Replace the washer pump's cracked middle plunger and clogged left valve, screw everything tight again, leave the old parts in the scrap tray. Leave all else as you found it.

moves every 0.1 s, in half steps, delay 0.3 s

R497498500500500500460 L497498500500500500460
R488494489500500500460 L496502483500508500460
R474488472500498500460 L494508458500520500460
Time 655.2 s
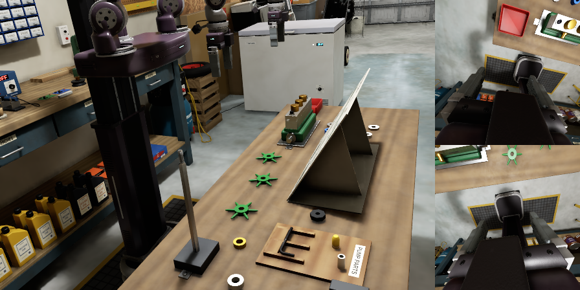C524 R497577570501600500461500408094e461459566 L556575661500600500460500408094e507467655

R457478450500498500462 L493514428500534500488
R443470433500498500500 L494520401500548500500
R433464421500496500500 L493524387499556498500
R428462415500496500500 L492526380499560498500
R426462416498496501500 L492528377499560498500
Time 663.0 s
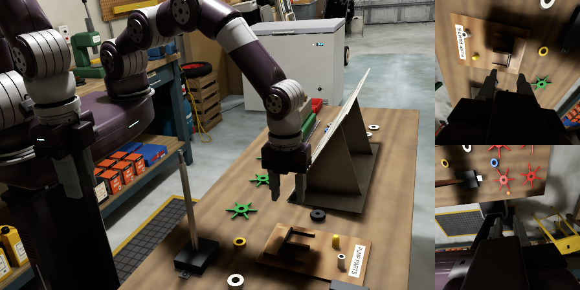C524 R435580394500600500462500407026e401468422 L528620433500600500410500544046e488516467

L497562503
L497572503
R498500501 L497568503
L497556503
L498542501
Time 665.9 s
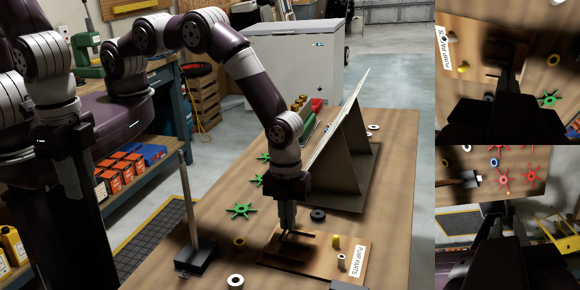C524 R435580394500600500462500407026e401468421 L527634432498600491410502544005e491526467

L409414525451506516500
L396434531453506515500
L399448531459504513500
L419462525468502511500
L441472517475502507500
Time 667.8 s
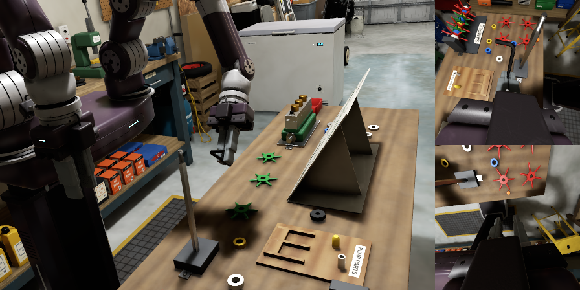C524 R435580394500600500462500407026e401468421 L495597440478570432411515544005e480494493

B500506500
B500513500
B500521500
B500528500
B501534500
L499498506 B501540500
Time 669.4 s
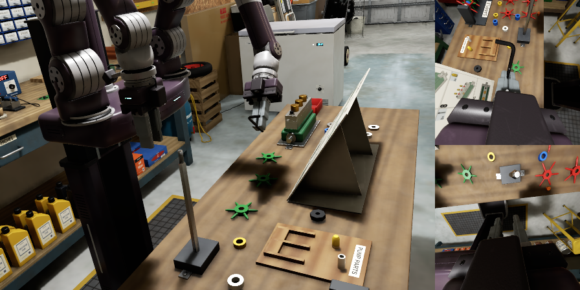C524 R460580443500600501462500407026e426468470 L520597489478570432411515544005e505494542

B500573500
B501573500
B501571500
B501568500
B500565500
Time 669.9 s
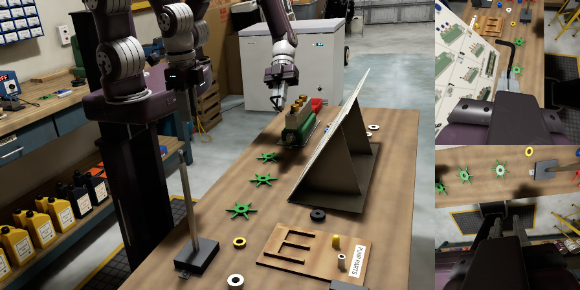C524 R477580478500600500462500407026e444468505 L537597524478570432411515544005e523494577

B500562500
B500558500
B501553500
B501548500
B500542500
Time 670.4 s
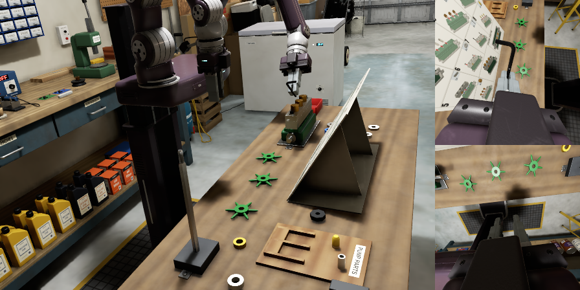C524 R494580511500600500462500407026e460468538 L553597557478570432411515544005e539494609

B500535500
B500529500
B500522500
B500515500
B500508500
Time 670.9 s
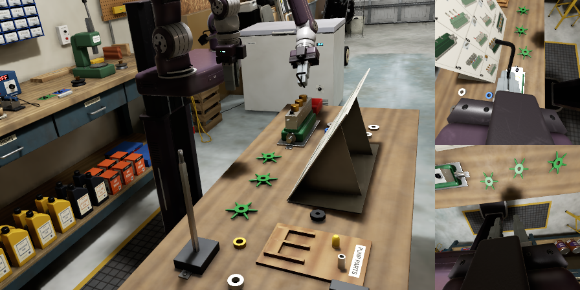C524 R505580533500600500462500407026e471468559 L565597579478570432411515544005e550494631

hold
hold
hold
hold
hold
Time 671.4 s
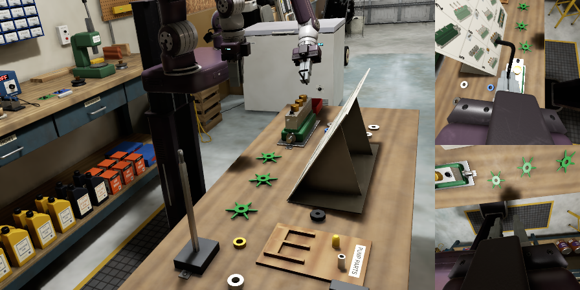C524 R508580539500600500462500407026e474468566 L568597585478570432411515544005e553494638

R520498515508500494500
R542498530517500489500
R567498544524500483500
R584498555532502476500
R599496564538502471500
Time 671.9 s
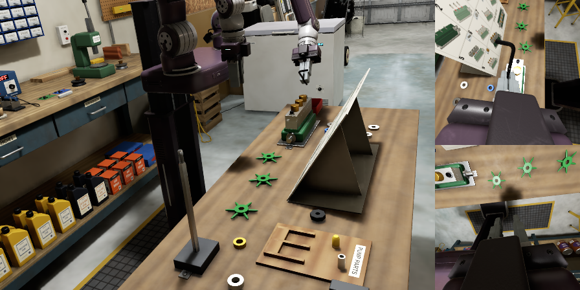C524 R509580540501600502462503407026e475468565 L567597585478570432411515544005e553494638

R604494567540500470500
R606494566542500469500
R602492564542502469500
R591490557537502472500
R576490549532502476500
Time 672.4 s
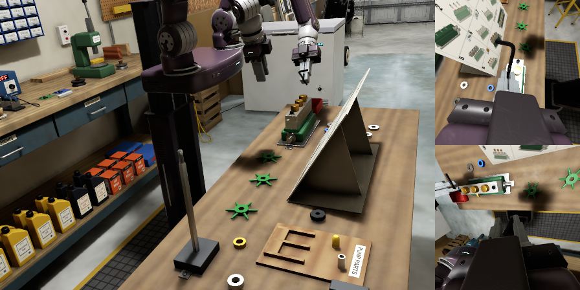C524 R532580554520593530466536413026e484472560 L568597585478570432411515544005e553494638

R555492535523502481500
R536494522515500487500
R519496513509500492500
R509498508506500495500
R504498505
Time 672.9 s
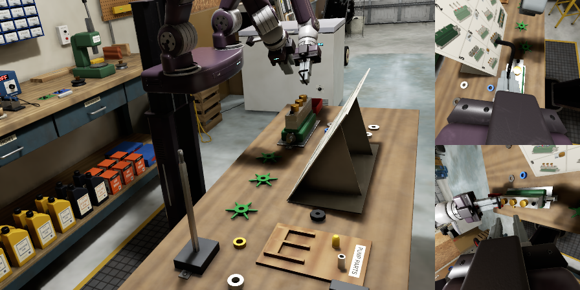C524 R554579568538574555475565429026e497479556 L568597585478570432411515544005e553494638

hold
hold
hold
hold
hold
hold
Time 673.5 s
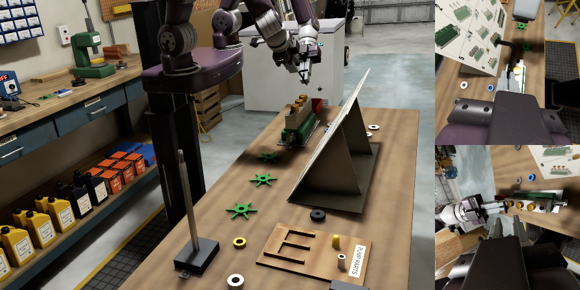C524 R557578570540570559478570432026e499481555 L567597585478570432411515544005e553494638

R511514514
R526532528499500498500
R528538534
R524536532499500498500
R515524524
R507514515499500498500
hold
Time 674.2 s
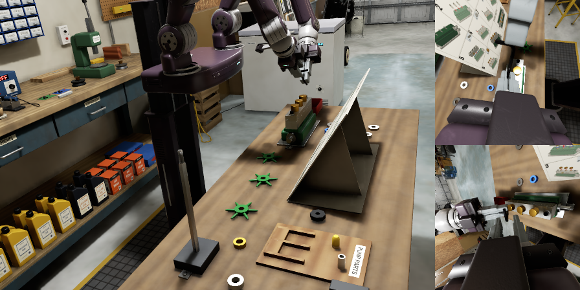C524 R562585575540570559479569431026e505485556 L568597585478570432411515544005e553494638

hold
hold
R498498501500500500474
hold
hold
hold
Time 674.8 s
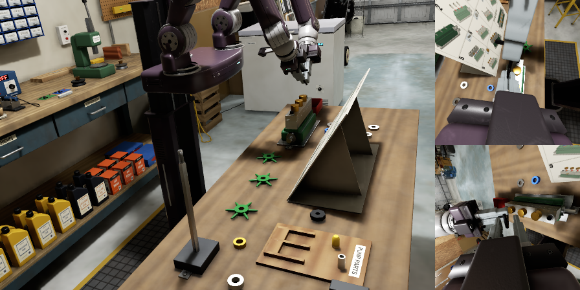C524 R564588578540570558479569431026e508487557 L567597585478570432411515544005e553494638

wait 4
R497500500
hold
hold
hold
L498498501500500500520
hold
hold
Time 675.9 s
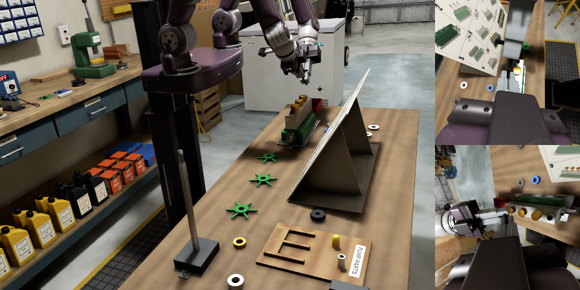C524 R564588578540570559479570431005e508487557 L567597585478570432411515544005e553494638

hold
L499490508
L505478522
R495500497495504504500 L506474542507496502500
R489504493487508516500 L503484564518486509500
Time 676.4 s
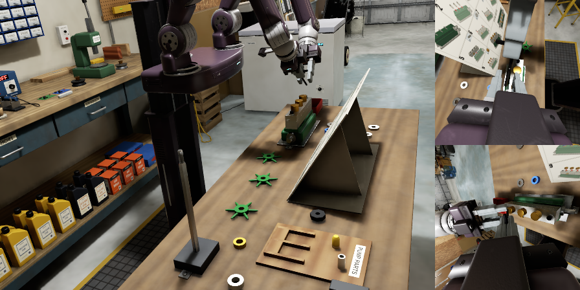C524 R564588578540571558479569431005e508487557 L568597585478570432411515544025e553494638

R481508490477512529500 L498494589529476513500
R476510486469516538500 L497498611538470515500
R473512483465520542500 L499500625543464514500
R475510479460522540500 L501500628544460513500
R475508479459524539500 L500498629544458510500
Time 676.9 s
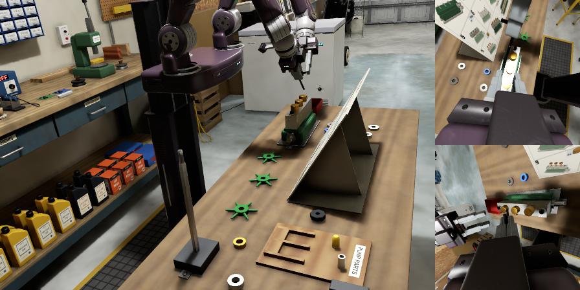C524 R561589576533582547465557426005e507485560 L569593602481578440406503533025e549487645

R476506481460524533500 L499498628543458509500
R481506480465520526500 L498498631543456506500
R486504486474514519500 L498496631542454504500
R490500490483508511500 L499496625540454501500
R493500495489504506500 L500496617537458498500
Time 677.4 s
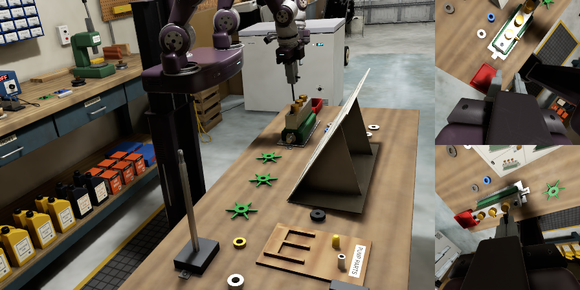C524 R555592571508599511436514424005e507480569 L569592636490594467401488494025e541478657

R495500497495502504500 L499494597530466496500
L499494571525474495500
L498496545517484496500
L497498525512490498500
R497498500 L499498514
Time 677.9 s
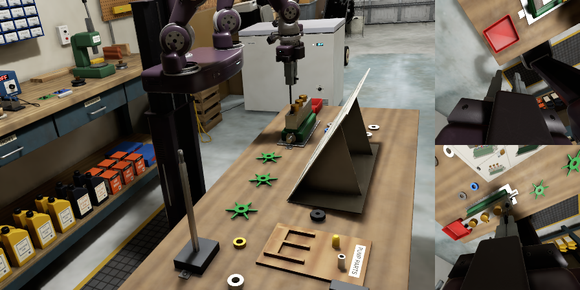C524 R554593569500600500431500427005e510481572 L570591665499600493410496456025e535474664

hold
hold
hold
hold
hold
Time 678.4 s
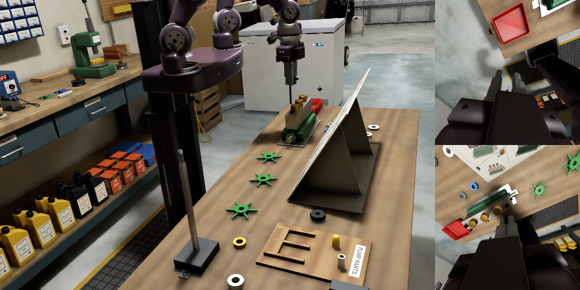C524 R554593569500600500431500427005e510481572 L570591670500600500413500450025e534473665

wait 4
L496498498
hold
hold
hold
R499512498
R502524499
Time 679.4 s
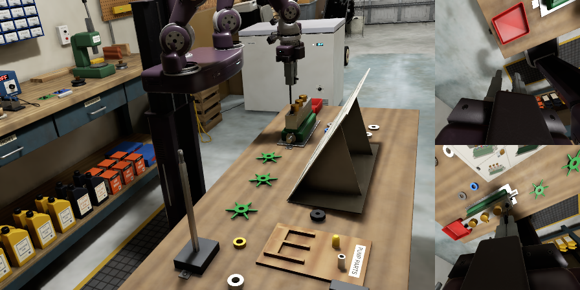C524 R554593569500600500431500427005e510481572 L570591670500600500413500450025e534473665

R502526499
R499520498 L499498498
R497514500
R496508498
R497504500
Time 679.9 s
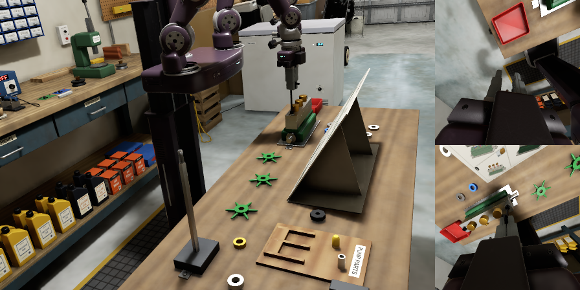C524 R555597569500600500432500427005e513484572 L570591670500600500413500450025e534473665

hold
hold
hold
hold
hold
R497500500
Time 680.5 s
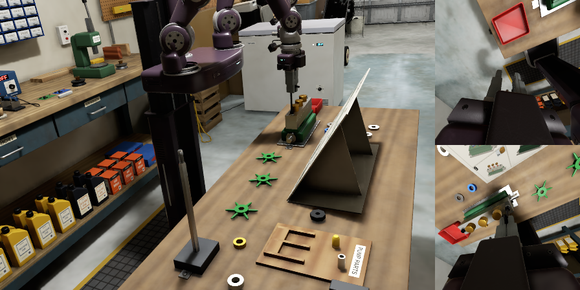C524 R554599569500600500431500427005e514485572 L570591670500600500413500450025e534473665

R497502500
R497502500
R497498500
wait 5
R497496500502486499500
R497494500502472499500
R497496500500466500500
R497498500500468500500
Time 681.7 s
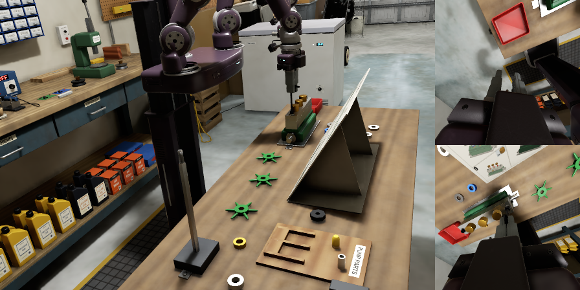C524 R554599569500600500432500426005e514485572 L570591670500600500413500450025e534473665

R500500500500480500500
R499502498
R497504500
R497504500499496498500
R497502500499482498500
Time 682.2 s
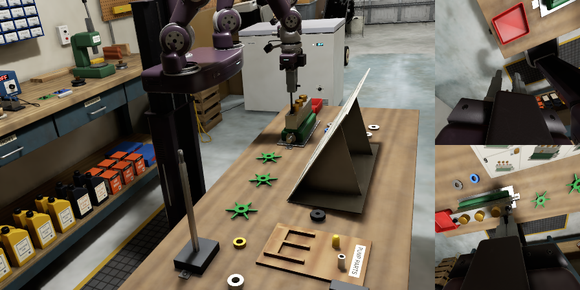C524 R555599569500600500452500412005e514485572 L570591670500600500413500450025e534473665

R498500501500470500500
R498500501500462500500
R498498501502460499500
R497498500502460499500
R497498500500460500500
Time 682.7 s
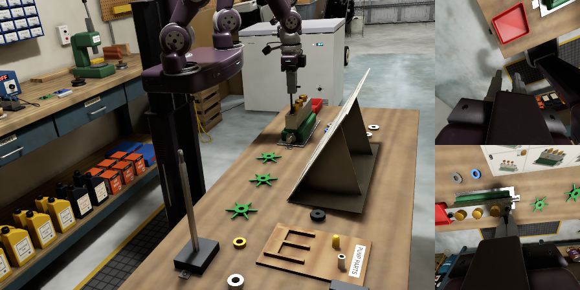C524 R555600569500600500466500406005e514486572 L570591670500600500413500450025e534473665

R498498501500460500500
R498498501499460498500
R497498500500460497500
R497498500502462499500
R497498500500462500500
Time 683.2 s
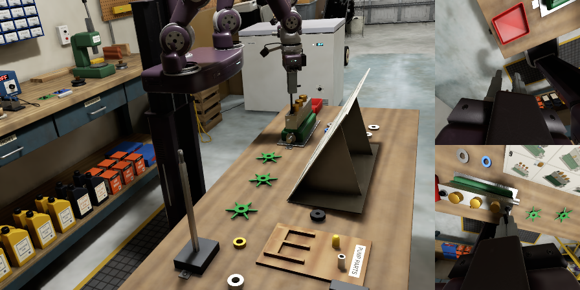C524 R555600570500600500503500400005e515486572 L570591670500600500413500450025e534473665

R498498501500464500500
R497498500499478498500
R497498500499492498500
hold
hold
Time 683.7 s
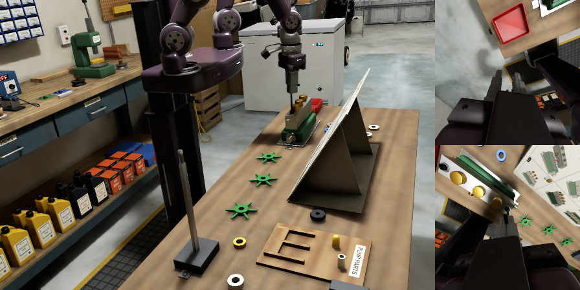C524 R555600570500600500537500407005e514486572 L570591670500600500413500450025e534473665

hold
hold
R497498497
hold
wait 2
R498478501500508500500
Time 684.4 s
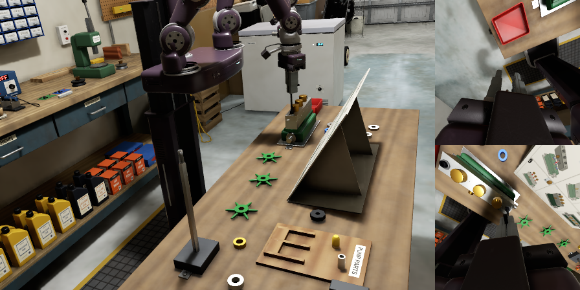C524 R555600570500600500538500407005e514486572 L570591670500600500413500450025e534473665

R503458510500520500500
R519460542500542500500
R536474576500564500500
R549488602500580500500
R554494611500586500500
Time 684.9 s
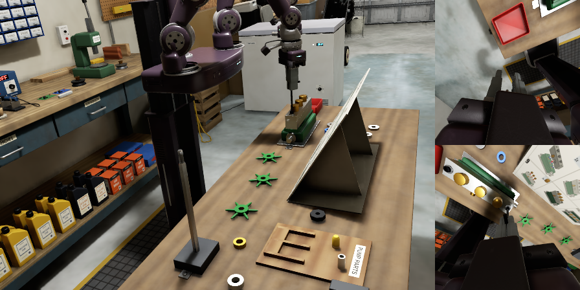C524 R555596571500600500531500405005e512484573 L570591670500600500413500450025e534473665

R553498609502582499500
R548498600503576497500
R536498579503560497500
R526498557502544499500
R515500534502528499500
